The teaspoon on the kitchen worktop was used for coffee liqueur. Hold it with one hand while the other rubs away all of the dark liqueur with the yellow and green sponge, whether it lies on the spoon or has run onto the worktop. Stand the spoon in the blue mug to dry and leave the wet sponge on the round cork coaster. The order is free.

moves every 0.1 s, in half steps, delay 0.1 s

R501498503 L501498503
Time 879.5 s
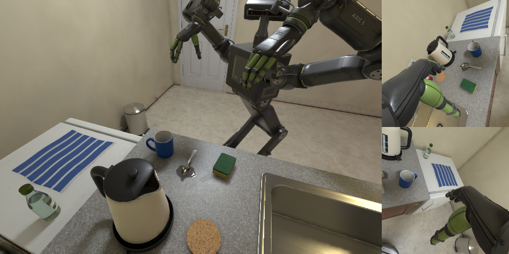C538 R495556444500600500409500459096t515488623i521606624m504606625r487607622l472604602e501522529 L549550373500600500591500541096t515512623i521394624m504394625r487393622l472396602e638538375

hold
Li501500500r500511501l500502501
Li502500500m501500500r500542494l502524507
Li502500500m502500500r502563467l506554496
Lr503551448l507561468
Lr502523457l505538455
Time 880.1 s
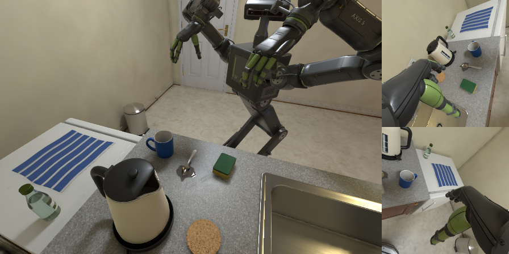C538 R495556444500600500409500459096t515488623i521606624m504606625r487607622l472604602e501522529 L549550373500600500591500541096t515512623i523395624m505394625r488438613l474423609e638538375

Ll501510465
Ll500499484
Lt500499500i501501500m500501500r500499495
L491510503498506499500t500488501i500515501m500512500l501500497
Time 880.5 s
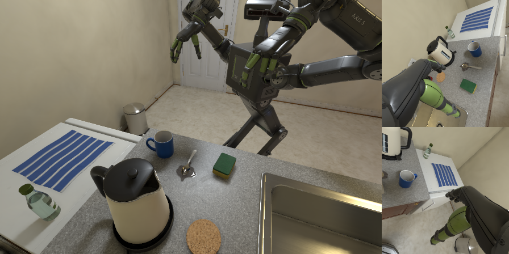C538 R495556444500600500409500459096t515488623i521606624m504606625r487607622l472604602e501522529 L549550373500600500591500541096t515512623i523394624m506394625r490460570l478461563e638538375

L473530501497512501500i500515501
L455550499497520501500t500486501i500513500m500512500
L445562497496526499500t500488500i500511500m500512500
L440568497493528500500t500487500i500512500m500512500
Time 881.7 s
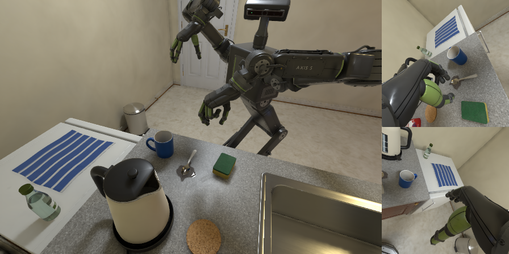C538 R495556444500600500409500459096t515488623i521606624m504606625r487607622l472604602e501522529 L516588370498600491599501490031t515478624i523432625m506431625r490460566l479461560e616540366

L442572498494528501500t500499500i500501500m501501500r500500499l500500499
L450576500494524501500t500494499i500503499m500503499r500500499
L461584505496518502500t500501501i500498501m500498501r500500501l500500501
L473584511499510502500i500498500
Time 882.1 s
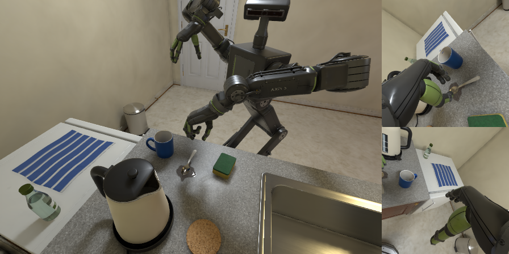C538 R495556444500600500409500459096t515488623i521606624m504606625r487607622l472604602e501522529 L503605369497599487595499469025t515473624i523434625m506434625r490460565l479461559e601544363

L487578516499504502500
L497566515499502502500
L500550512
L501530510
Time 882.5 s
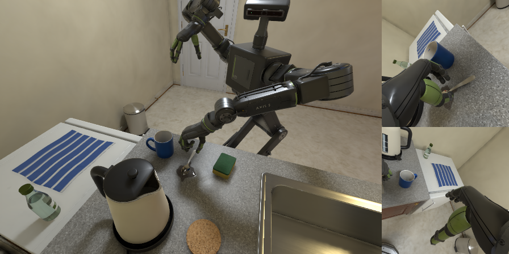C538 R495556444500600500409500459096t515488623i521606624m504606625r487607622l472604602e501522529 L499623371495599487593500464027t515474625i523432625m506432625r490460566l478461560e594548362

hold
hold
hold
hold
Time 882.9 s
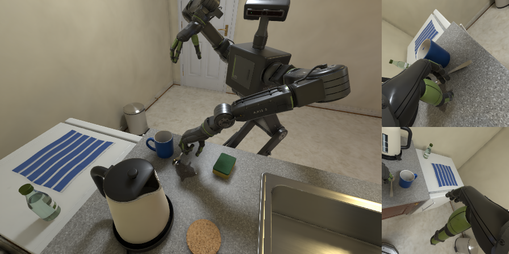C538 R495556444500600500409500459096t515488623i521606624m504606625r487607622l472604602e501522529 L499627372495599487593500464027t515474625i523432625m506432625r490460566l478461560e592549362

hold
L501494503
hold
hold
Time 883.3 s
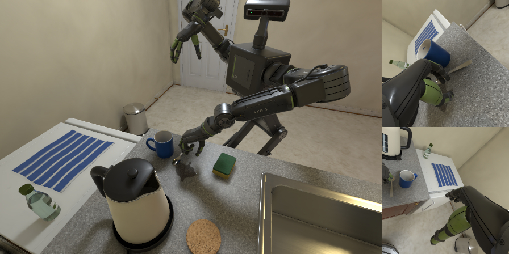C538 R495556444500600500409500459096t515488623i521606624m504606625r487607622l472604602e501522529 L499626372495599487593500464027t515474625i523432625m506432625r490460566l478461560e592549362

L501498506
L496498524501504503500
L490498541498510506500
L487498549499512509500
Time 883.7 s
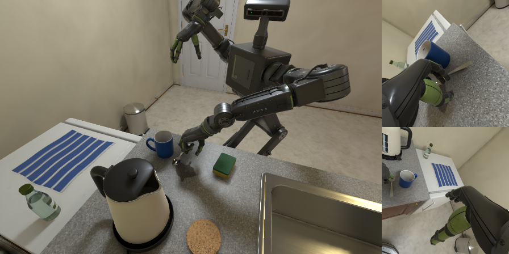C538 R495556444500600500409500459096t515488623i521606624m504606625r487607622l472604602e501522529 L498626375493599487593502462027t515474625i523432625m506432625r490460566l478461560e591548363

L486500551500510507500
L488500544500510507500
L491498535498508506500
L497498519
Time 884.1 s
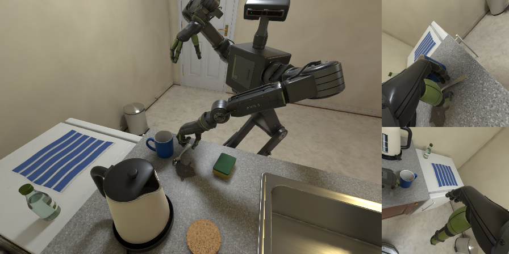C538 R495556445500600500409500459096t515488623i521606624m504606625r487607622l472604602e501522529 L495627384487598488589506455027t515474625i523432625m506432625r490460566l478461560e588547364

hold
hold
hold
L499502504500502500500
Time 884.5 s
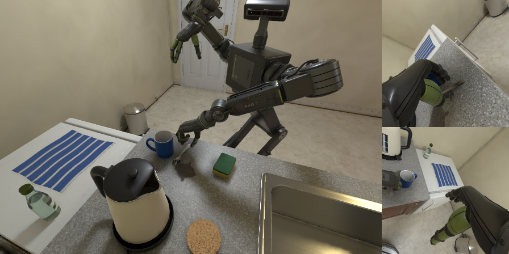C538 R495556444500600500409500459096t515488623i521606624m504606625r487607622l472604602e501522529 L494627386486598487589507454027t515474625i523432625m506432625r490460566l478461560e587546364

L500510507500506500500
L502514508500506500500
L501514506
L501510503
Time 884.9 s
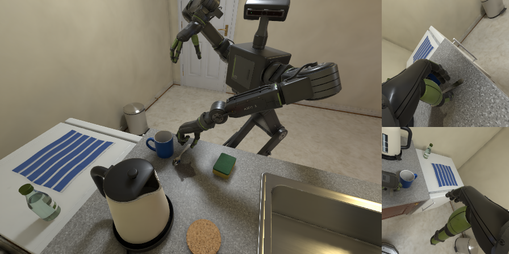C538 R495556444500600500409500459096t515488623i521606624m504606625r487607622l472604602e501522529 L494629387486598488587507452027t515474625i523432625m506432625r490460566l478461560e587549363

hold
L502502504
hold
L501500503
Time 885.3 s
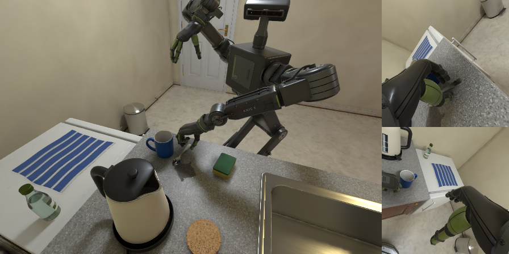C538 R495556444500600500409500459096t515488623i521606624m504606625r487607622l472604602e501522529 L494631387486598488587507451027t515474625i523432625m506432625r490460566l478461560e586549363

L501500503
L501500503
L501500503
L501500503
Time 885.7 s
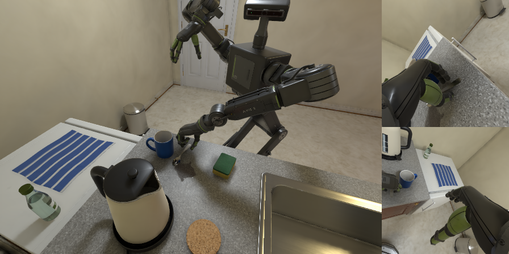C538 R495556444500600500409500459096t515488623i521606624m504606625r487607622l472604602e501522529 L494632387486598488587507451027t515474625i523432625m506432625r490460566l478461560e585549363

hold
hold
hold
hold
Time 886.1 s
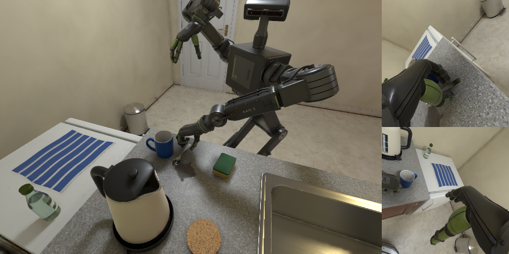C538 R495556444500600500409500459096t515488623i521606624m504606625r487607622l472604602e501522529 L494632387486598488587507451027t515474625i523432625m506432625r490460566l478461560e585549363

L501498503
L501500503
hold
L502500501
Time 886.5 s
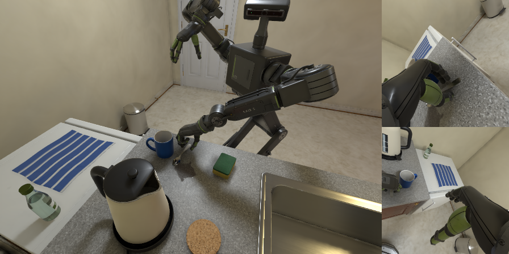C538 R495556444500600500409500459096t515488623i521606624m504606625r487607622l472604602e501522529 L494632387486598488587507451027t515474625i523432625m506432625r490460566l478461560e585550363

L502502501
L501500503
hold
hold
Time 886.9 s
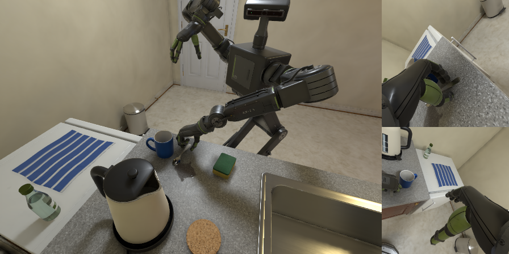C538 R495556444500600500409500459096t515488623i521606624m504606625r487607622l472604602e501522529 L494633386486598488587507451027t515474625i523432625m506432625r490460566l478461560e585550363

L501498503
hold
hold
hold
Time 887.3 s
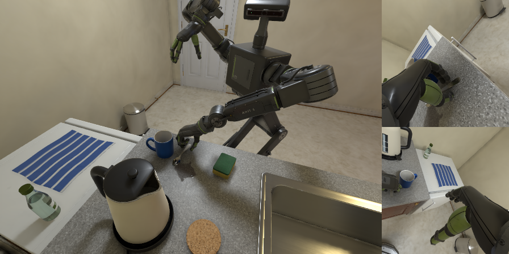C538 R495556444500600500409500459096t515488623i521606624m504606625r487607622l472604602e501522529 L494633386486598488587507451027t515474625i523432625m506432625r490460566l478461560e585550363

L501500503
L501502503
hold
L502500501
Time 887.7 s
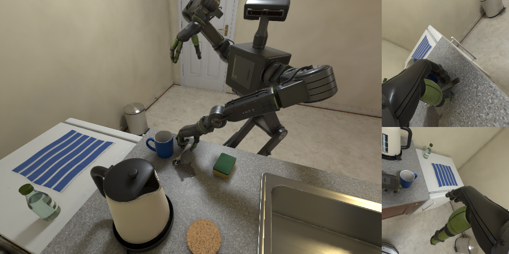C538 R495556444500600500409500459096t515488623i521606624m504606625r487607622l472604602e501522529 L494633386486598488587507451027t515474625i523432625m506432625r490460566l478461560e585550363

L502500501
hold
hold
hold
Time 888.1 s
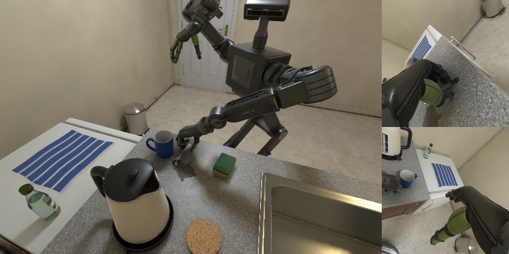C538 R495556444500600500409500459096t515488623i521606624m504606625r487607622l472604602e501522529 L494634386486598488587507451027t515474625i523432625m506432625r490460566l478461560e585550363

L501498503
L501500503
hold
L501502503
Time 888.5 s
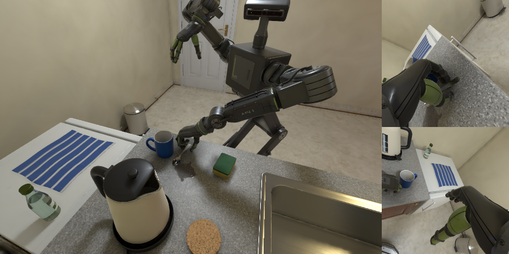C538 R495556444500600500409500459096t515488623i521606624m504606625r487607622l472604602e501522529 L494634386485598488587507451027t515474625i523432625m506432625r490460566l478461560e584550363

hold
hold
hold
Lt500494500i500504500m500505500
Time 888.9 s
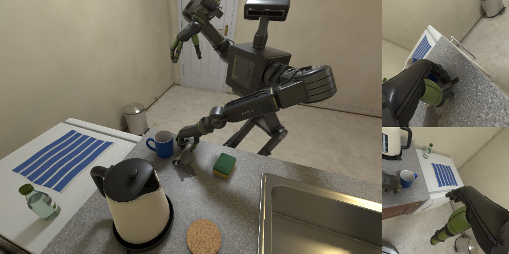C538 R495556444500600500409500459096t515488623i521606624m504606625r487607622l472604602e501522529 L494634386486598488587507451027t515474625i523432625m506432625r490460566l478461560e584550363

L502500501
Lt500494500i500504500m500505500
L501500503t501494500i500504500m500505500
Lt500494500i500504500m500505500
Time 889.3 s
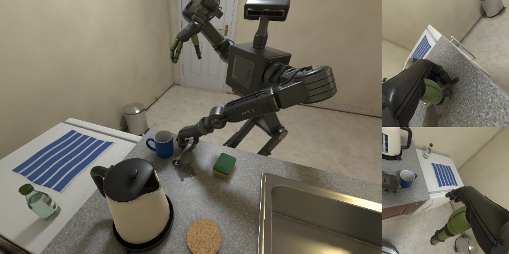C538 R495556444500600500409500459096t515488623i521606624m504606625r487607622l472604602e501522529 L494634386486598488587507451019t515470625i523436625m506437625r490460566l478461560e584551363

L502498504t501494500i500504501m500505500
Lt501494499i500504500m500505499
Lt501494500i500505500m500505500
Lt500499500i500506500m500501500
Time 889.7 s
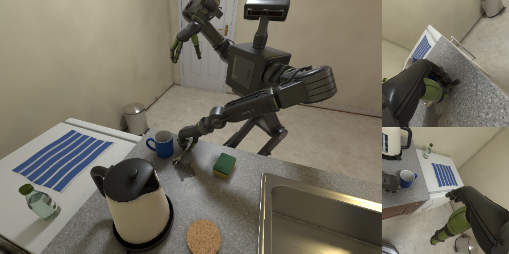C538 R495556444500600500409500459096t515488623i521606624m504606625r487607622l472604602e501522529 L494634386486598488587507451007t515464625i524441626m506443626r490460566l478461560e584550363

L501500503t500497499i500501499m500501499
Lt501492497i499502499m500503498r500500498l500500498
Lt501490497i499502498m500504498r500500497l501500497
L501498503i499504499
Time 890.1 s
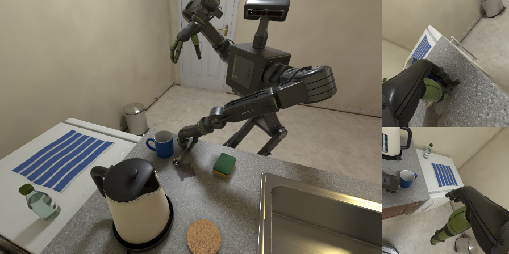C538 R495556444500600500409500459096t515488623i521606624m504606625r487607622l472604602e501522529 L494634386485598488587507451006t515463625i524442626m506443625r490460565l478461559e584551363

Lr500500497l501499497
L501500503m500504498r500500497
hold
L502502501r500500497l500500498
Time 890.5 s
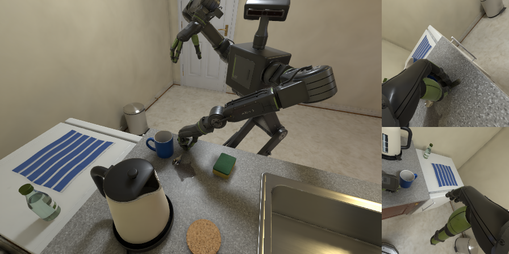C538 R495556444500600500409500459096t515488623i521606624m504606625r487607622l472604602e501522529 L494633386485598488587507451000t515457623i523445625m506445625r490460562l479460556e584550363

L503500502l500500498
Lr500499498l500500498
Lr500499498l500499498
hold
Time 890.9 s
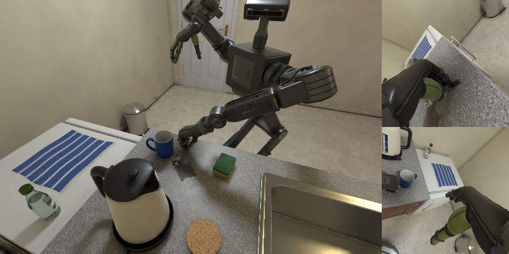C538 R495556444500600500409500459096t515488623i521606624m504606625r487607622l472604602e501522529 L494633386485598488587507451000t515457623i523446625m507445625r490459559l479460553e585550363

hold
L505500508500492500500r500498499
L506500513500482500500e466436537
L512500518501482498500e464434544
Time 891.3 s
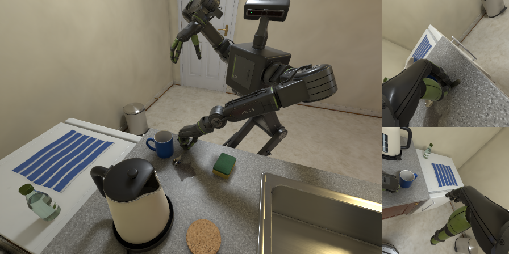C538 R495556444500600500409500459096t515488623i521606624m504606625r487607622l472604602e501522529 L494633386485598488588507453000t515457623i523446625m507445625r490459558l478459552e584548364

L513500516501484498500e485466523
L508500513500482500500e501504498
L507500512500482500500
L506500509500480500500
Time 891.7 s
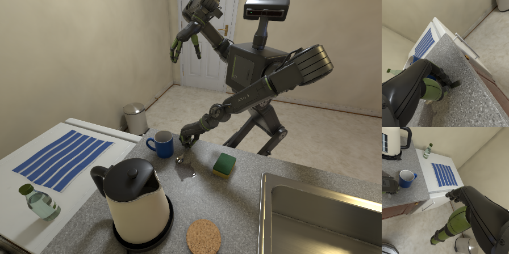C538 R495556445500600500409500459096t515488623i521606624m504606625r487607622l472604602e501522529 L496634389488598486594507467000t514457623i523446625m507445624r490457557l478459552e581542368

L508498510500474500500
L508498513500468500500
L506498513500464500500
L502498511500464500500
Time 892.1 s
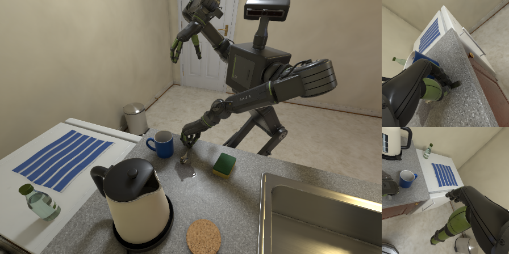C538 R495556444500600500409500459096t515488623i521606624m504606625r487607622l472604602e501522529 L498634391491598484599507487000t514457623i523446625m507445624r490457557l478459552e583549364

L502498508499466502500
L502498508499466502500
L502498508500466500500
L502498508500466500500
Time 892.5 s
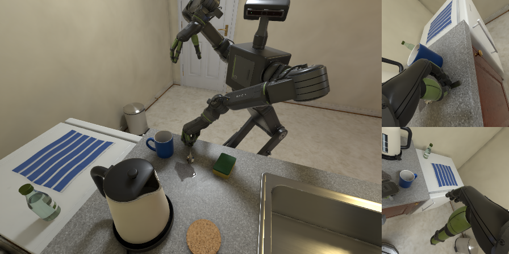C538 R495556444500600500409500459096t515488623i521606624m504606625r487607622l472604602e501522529 L498633392495598482599507510000t514457623i523446625m507445624r490457557l478459552e580550365

L502498508498466499500
L502498508498466499500
L502498508500464500500
L502498508500464500500
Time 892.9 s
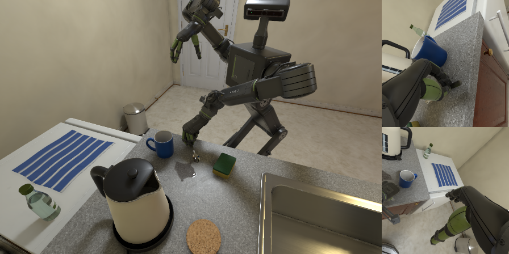C538 R495556444500600500409500459096t515488623i521606624m504606625r487607622l472604602e501522529 L498634393500598481592507539000t514457623i523446625m507445624r490457557l478459552e571549369

L502498508500466500500
L503498507500468500500
L503498507498470499500e473508511
L501498506498476499500e479524503
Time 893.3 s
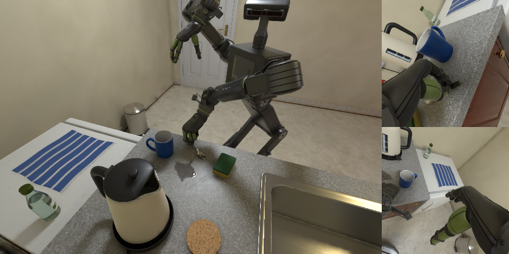C538 R495556444500600500409500459096t515488623i521606624m504606625r487607622l472604602e501522529 L499634394504598482581507559000t515457623i523446625m507445624r490457557l478459552e566549372

L502498504500488500500
L502498501500496500500
hold
hold
